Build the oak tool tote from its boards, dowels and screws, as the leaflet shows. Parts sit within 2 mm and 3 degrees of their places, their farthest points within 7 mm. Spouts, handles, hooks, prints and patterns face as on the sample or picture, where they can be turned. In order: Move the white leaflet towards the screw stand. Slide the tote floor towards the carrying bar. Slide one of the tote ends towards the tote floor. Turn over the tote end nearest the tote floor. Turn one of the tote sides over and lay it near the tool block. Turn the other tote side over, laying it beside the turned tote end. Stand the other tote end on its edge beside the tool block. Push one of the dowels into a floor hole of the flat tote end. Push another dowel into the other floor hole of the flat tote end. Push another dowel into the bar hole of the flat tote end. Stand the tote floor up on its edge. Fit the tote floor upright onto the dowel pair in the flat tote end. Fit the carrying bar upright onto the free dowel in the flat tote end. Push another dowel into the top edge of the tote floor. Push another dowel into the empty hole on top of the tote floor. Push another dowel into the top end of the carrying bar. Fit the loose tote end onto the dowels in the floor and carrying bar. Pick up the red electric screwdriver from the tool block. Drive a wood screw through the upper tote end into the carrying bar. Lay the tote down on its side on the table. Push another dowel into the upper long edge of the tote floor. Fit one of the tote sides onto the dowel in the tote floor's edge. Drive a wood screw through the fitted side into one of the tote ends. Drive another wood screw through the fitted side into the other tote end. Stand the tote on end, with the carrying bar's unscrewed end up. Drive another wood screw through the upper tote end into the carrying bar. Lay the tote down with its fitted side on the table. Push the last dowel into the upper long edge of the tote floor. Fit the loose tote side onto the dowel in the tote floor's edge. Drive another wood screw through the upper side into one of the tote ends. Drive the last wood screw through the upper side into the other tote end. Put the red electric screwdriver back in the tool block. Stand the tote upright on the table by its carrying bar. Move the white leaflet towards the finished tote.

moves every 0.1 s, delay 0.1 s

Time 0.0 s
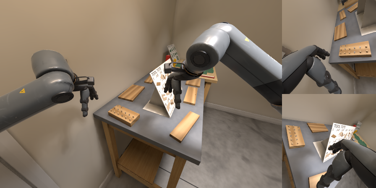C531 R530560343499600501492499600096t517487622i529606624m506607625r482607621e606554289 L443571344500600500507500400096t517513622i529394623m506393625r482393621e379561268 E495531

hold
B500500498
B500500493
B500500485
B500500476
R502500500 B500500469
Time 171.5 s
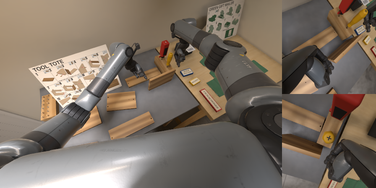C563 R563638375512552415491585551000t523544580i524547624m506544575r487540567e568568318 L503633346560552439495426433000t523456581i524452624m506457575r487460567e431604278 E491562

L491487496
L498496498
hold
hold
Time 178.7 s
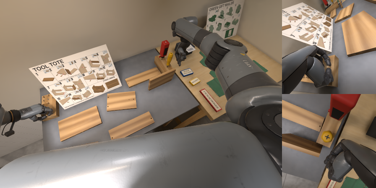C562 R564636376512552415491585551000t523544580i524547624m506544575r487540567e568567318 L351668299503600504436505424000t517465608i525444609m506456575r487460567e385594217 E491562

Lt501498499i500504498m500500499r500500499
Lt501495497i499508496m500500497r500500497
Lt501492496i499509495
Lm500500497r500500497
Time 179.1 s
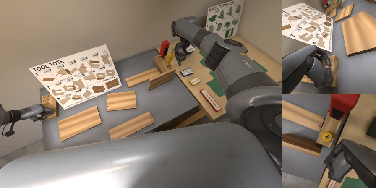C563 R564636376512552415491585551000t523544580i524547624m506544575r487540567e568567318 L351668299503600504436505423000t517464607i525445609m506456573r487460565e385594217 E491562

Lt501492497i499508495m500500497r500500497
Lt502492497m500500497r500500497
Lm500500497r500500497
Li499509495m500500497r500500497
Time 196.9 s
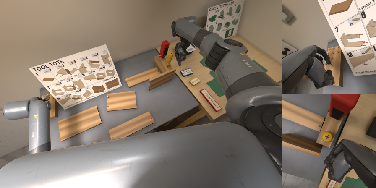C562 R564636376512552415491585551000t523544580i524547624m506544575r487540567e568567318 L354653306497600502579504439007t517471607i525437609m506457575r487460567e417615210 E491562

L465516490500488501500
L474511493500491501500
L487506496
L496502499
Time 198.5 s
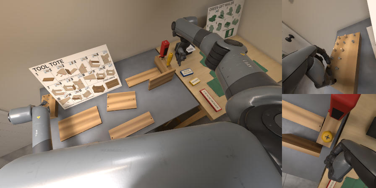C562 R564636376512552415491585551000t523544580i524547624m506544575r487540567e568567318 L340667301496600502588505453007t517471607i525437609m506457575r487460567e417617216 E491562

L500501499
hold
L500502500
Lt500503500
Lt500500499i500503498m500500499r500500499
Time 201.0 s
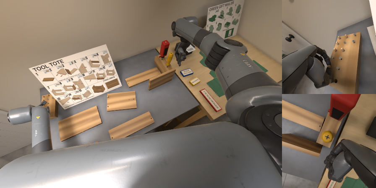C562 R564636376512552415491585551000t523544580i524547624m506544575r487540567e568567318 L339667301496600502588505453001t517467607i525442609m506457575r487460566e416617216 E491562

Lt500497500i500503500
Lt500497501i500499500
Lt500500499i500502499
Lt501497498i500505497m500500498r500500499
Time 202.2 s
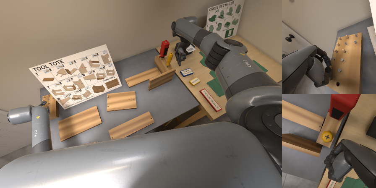C562 R564636376512552415491585551000t523544580i524547624m506544575r487540567e568567318 L339667301496600502588505453000t517461606i524450608m506456568r487459560e416617217 E491562

Lt501504501i501494500m500500504r500500504
Lt500509502i501488501m500500506r500501506
Lt500510502i501487501m500500506r500500506
Lt500509501i501492501r500500503
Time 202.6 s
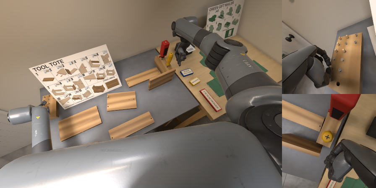C562 R564636376512552415491585551000t523544580i524547624m506544575r487540567e568567318 L339667301496600502588505453001t517466607i525442608m506457572r487460564e416617217 E491562

Lt500504500
hold
hold
hold
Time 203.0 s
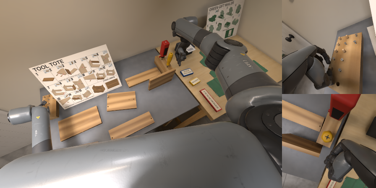C562 R564636376512552415491585551000t523544580i524547624m506544575r487540567e568567318 L339667301496600502588505453009t517472607i525437609m506457574r487460566e416617216 E491562

Lt500499500
hold
hold
hold
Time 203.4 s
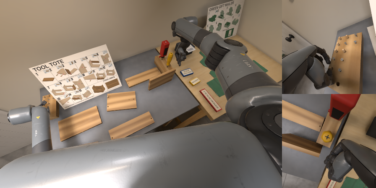C562 R564636376512552415491585551000t523544580i524547624m506544575r487540567e568567318 L339667301496600502588505453008t517471607i525437609m506457574r487460566e416617216 E491562

hold
hold
hold
hold
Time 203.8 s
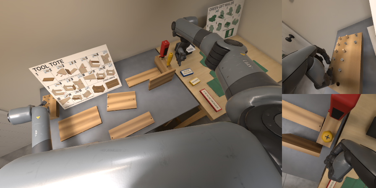C562 R564636376512552415491585551000t523544580i524547624m506544575r487540567e568567318 L339667301496600502588505453008t517471607i525437609m506457574r487460566e416617216 E491562

L505500500
L508501500
L507501500
hold
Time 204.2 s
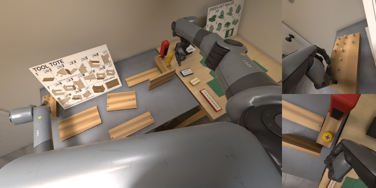C562 R564636376512552415491585551000t523544580i524547624m506544575r487540567e568567318 L341667301496600502588505453007t517470607i525437609m506457574r487460566e418617216 E491562

hold
Lt500500501
hold
hold
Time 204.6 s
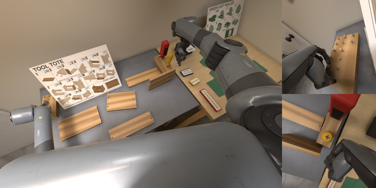C562 R564636376512552415491585551000t523544580i524547624m506544575r487540567e568567318 L342667301496600502588505453007t517470607i525437609m506457574r487460566e418617216 E491562

hold
hold
hold
Lt499501501
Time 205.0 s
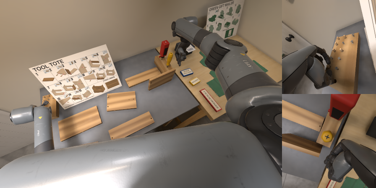C562 R564636376512552415491585551000t523544580i524547624m506544575r487540567e568567318 L341667301496600502588505453007t518470607i525437609m506457574r487460566e418617216 E491562

hold
L499500500
L499499500
hold
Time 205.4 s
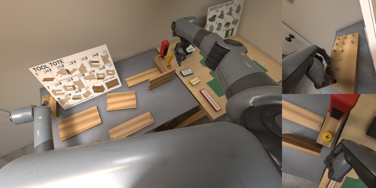C562 R564636376512552415491585551000t523544580i524547624m506544575r487540567e568567318 L341667301496600502588505453007t517470608i525437609m506457574r487460566e418617216 E491562

hold
hold
Lt500495499i499505500
hold
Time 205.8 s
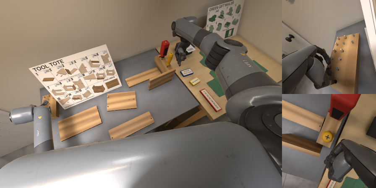C562 R564636376512552415491585551000t523544580i524547624m506544575r487540567e568567318 L341667301496600502588505453008t517471608i525437609m506457574r487460566e418617216 E491562

Li500505500
Li499505500
Lt500499500i499505500
Lt500498500i499505500
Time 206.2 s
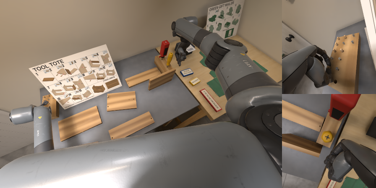C562 R564636376512552415491585551000t523544580i524547624m506544575r487540567e568567318 L341667301496600502588505453000t517466607i525444609m506457574r487460566e418617216 E491562

Lt500497500i500500499
L500500499t501498499i500503498
Lt501495497i499506496m500500497r500500497
hold
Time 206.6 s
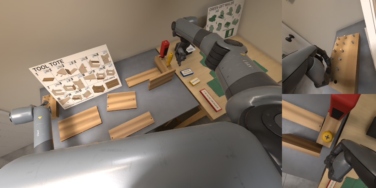C563 R564636376512552415491585551000t523544580i524547624m506544575r487540567e568567318 L341667301496600502588505453000t517465607i525445609m506457574r487460566e418617216 E491562

Lt501498499i500504498m500500497r500500497
Lm500500497r500500497
Lm500500497r500500497
L500500500m500500497r500500497
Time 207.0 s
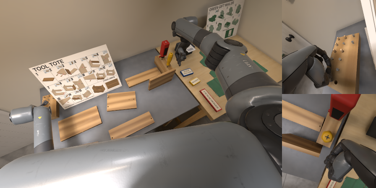C562 R564636376512552415491585551000t523544580i524547624m506544575r487540567e568567318 L341667301496600502588505453000t517465607i525446609m506456570r487460562e418617216 E491562

hold
Lt501497499i500504498m500500497r500499498
L500497500
L500494500
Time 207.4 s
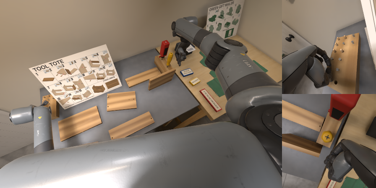C562 R564636376512552415491585551000t523544580i524547624m506544575r487540567e568567318 L341667301496600502588505453000t517465607i525446609m506456566r487459559e418617216 E491562

L500490500m500499498r500499499
L500488500
L500486500
L500486500
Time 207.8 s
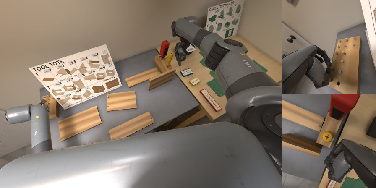C562 R564636376512552415491585551000t523544580i524547624m506544575r487540567e568567318 L341662301496600502588505453000t517465607i525446609m506456564r487458558e417617215 E491562

L500491500
hold
L500499500
hold
hold
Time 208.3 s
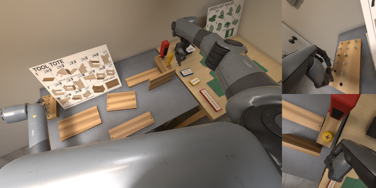C562 R564636376512552415491585551000t523544580i524547624m506544575r487540567e568567318 L341659301496600502588505453000t517465607i525446609m506455564r487458558e417616215 E491562

hold
L500487500
L501473500
L504464502500499499500
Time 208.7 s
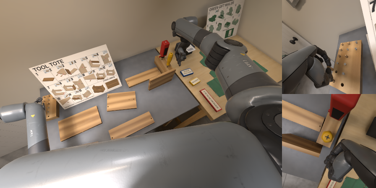C563 R564636376512552415491585551000t523544580i524547624m506544575r487540567e568567318 L341655301495600502588505453000t517465607i525446609m506455564r487458558e417616215 E491562

L509463504499497499500
L519472512497493498500i500505498
L528485518495489496500t501496498i500506497r500499499e501504524
L533492522495487496500t501495498
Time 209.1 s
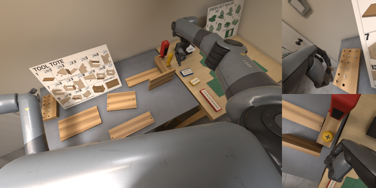C562 R564636376512552416491585551000t523544580i524547624m506544575r487540567e568567318 L347643304498600499592502460000t517465607i525446609m506455564r487458558e415616218 E491562

L534495522495488496500t501494498i500507496
L536497520495490496500t501493497i499508495
L537499517496494497500t501492497m500500499
L539503512497499498500t502492497
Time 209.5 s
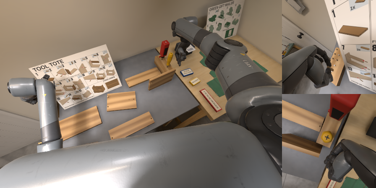C563 R564636376512552415491585551000t523544580i524547624m506544575r487540567e568567318 L363641312504600493597494476000t516465607i525447609m506455564r486457557e418618230 E491562

L541507508499504499500
L541510503501509500500t502495498i499506496e514504485
L541512500502513500500t502497499i500504497
L540512498502514500500
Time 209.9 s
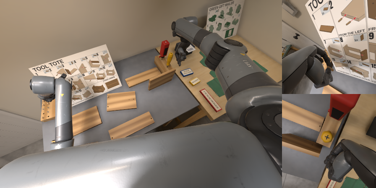C563 R564636376512552415491585551000t523544580i524547624m506544575r487540567e568567318 L380644315504600492594493468000t516464607i525446609m506455563r486457557e425620229 E491562

L540512498503514500500i500504498m500500501e507499472
L540513498503515501500e502497472
L540513498502515501500e504497474
L540513498502514500500e507497478
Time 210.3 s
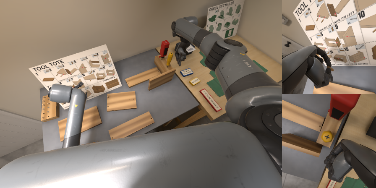C562 R564636376512552415491585551000t523544580i524547624m506544575r487540567e568567318 L397649315501600495585496448000t517464607i525446609m506455564r486457557e428620218 E491562

L540513498503514500500e507497479
L540513498503514501500e505497480
L540513498503515501500
L540513498503515500500
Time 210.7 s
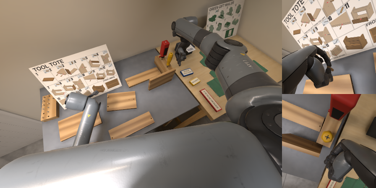C562 R564636376512552415491585551000t523544580i524547624m506544575r487540567e568567318 L414655314499600498573500431000t517464607i525446609m506455564r486457557e431619209 E491562

L540513498502514500500
L540513498502514501500
L539512498503514501500i500504497
L534511498503513500500
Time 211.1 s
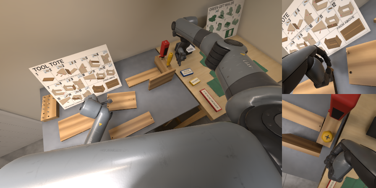C562 R564636376512552415491585551000t523544580i524547624m506544575r487540567e568567318 L432660313497600502556503417000t517464607i525446609m506455564r486457557e432617204 E491562

L527509498502510500500
L515505499501506500500
hold
hold
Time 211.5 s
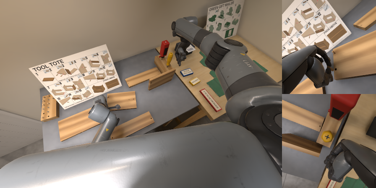C562 R564636376512552415491585551000t523544580i524547624m506544575r487540567e568567318 L441663313497600505546506411000t517464607i525446609m506455564r486457557e432617201 E491562

hold
L501501503501500502500e498501503
L503502506503500504500e499501505
L503502505
hold
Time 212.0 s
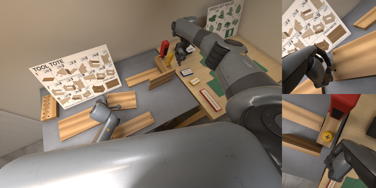C562 R564636376512552415491585551000t523544580i524547624m506544575r487540567e568567318 L442664314495600507545509411000t517464607i525446609m506455564r486457557e432617202 E491562

hold
hold
L500501498500500501500
L502503497
L502504498
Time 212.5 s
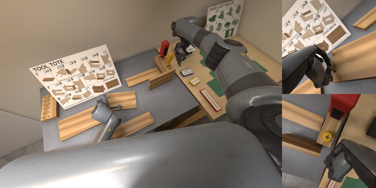C562 R564636376512552415491585551000t523544580i524547624m506544575r487540567e568567318 L442664314493599508545510411000t517464607i525446609m506455564r486457557e432617202 E491562

L500504500
L499504501
L498503501
L498503501
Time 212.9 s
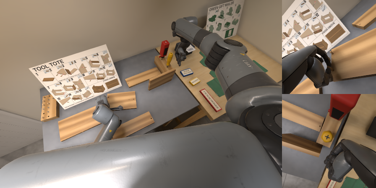C562 R564636376512552415491585551000t523544580i524547624m506544575r487540567e568567318 L442666314493599508545510411000t517464607i525446609m506455564r486457557e432617202 E491562

L498503500
L499503500
L500504499
hold
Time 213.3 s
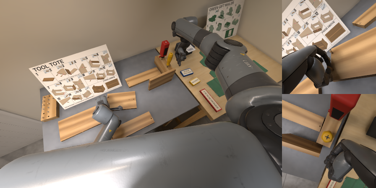C562 R564636376512552415491585551000t523544580i524547624m506544575r487540567e568567318 L442667314493599508545510411000t517464607i525446609m506455564r486457557e432617202 E491562

hold
Lt502496499i500506497
Lt502495498
Lt501496499
Lt500499500i500502499
Lt500501500i500499500
Lt500502500i500498500
Lt500502500i500498500
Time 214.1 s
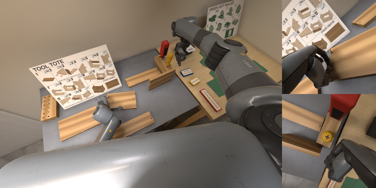C562 R564636376512552415491585551000t523544580i524547624m506544575r487540567e568567318 L442668314493599508545510411000t516465607i525445609m506455564r486457557e432617202 E491562

Lt500503500i500498500
L500500500t500503500i500497500
Lt500501500
Li500496500m500501504r500501503
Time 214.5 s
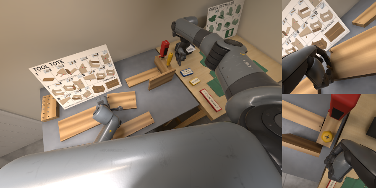C562 R564636376512552415491585551000t523544580i524547624m506544575r487540567e568567318 L442668314493599508545510411003t516468607i525442609m506455564r486457557e432617202 E491562

Lm500501507r500502506
Lt501500501m500501507r500502507
Lm500500506r500501506
Lr500501504
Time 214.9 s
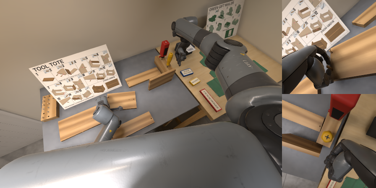C563 R564636376512552415491585551000t523544580i524547624m506544575r487540567e568567318 L442668314493599508545510411004t517468607i525439609m506457571r487459563e432617202 E491562

Lm500499502
hold
L500498500m500500501
L500490500
L501483499499500500500
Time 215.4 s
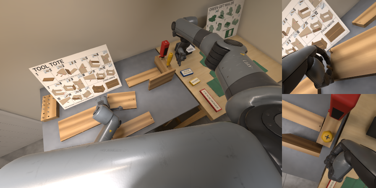C562 R564636376512552415491585551000t523544580i524547624m506544575r487540567e568567318 L442668314493599508545510411004t517468608i525439609m506456574r487460566e432617202 E491562

L502485496497500499500
L502492492496500497500
L502498490495499495500
L502500490495500495500
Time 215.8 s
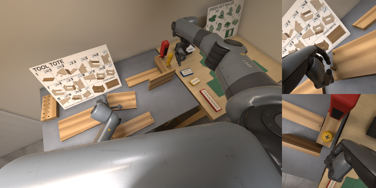C563 R564636376512552415491585551000t523544580i524547624m506544575r487540567e568567318 L442662312495600504545506411004t517468608i525439609m506456575r487460566e433617201 E491562

L502503494
L500506498
L500508500
L500508500
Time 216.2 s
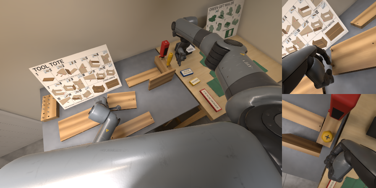C562 R564636376512552415491585551000t523544580i524547624m506544575r487540567e568567318 L443664310499600500545500411004t517468608i525439609m506456575r487460566e433616200 E491562

hold
hold
hold
L500507499i500499502
L500512500
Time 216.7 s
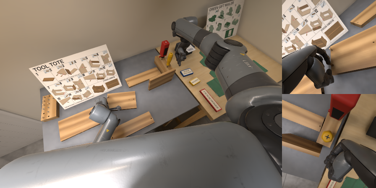C562 R564636376512552415491585551000t523544580i524547624m506544575r487540567e568567318 L443665310499600501546501411004t517468608i525439608m506456575r487460566e433616200 E491562

L500514500
L500516499
L500518498i500497504
L500519498i500495506
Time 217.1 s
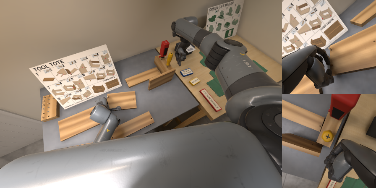C562 R564636376512552416491585552000t523544580i524547624m506544575r487540567e568567319 L442667311499600502546502411003t517468608i525442605m506456575r487460566e433617201 E491562

L501519497i500494508
Li501492510
Li501490511
Li501488511
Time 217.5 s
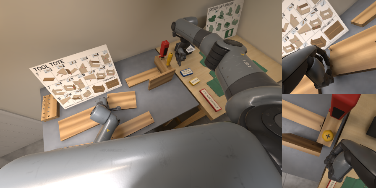C562 R564636376512552416491585552000t523544580i524547624m506544575r487540567e568567319 L442668312499600504546503411001t517468608i525444603m506456575r487460566e433617202 E491562

L501517495t500502500i501485512
L502507495i501483512e497500500
L502496494t500502500i501482512
L501484496i501483509
